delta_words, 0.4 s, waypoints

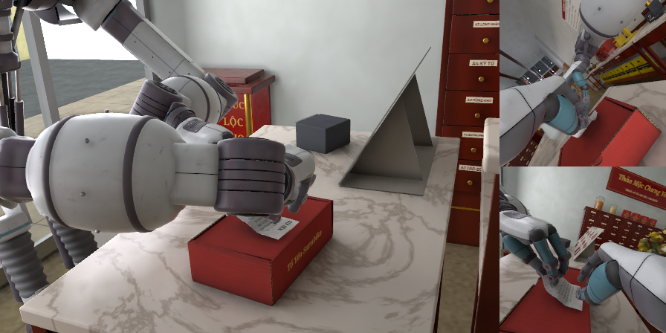R 30 355 731, -4 86 51, 59 -39 70, 13, tips 21 41 154, 30 75 154, 6 74 155. L -34 353 775, 51 82 -24, -51 52 69, 0, tips 21 -51 152, 30 -66 154, 6 -65 154. Base. Camera 482, -2 36 93, 100 6 0

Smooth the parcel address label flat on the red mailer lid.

R right 11 down 28 away 19 tipaway 0t500500500m500500500 L left 1 down 1 tipaway 0t503492497i500506497m500501499 B500500500
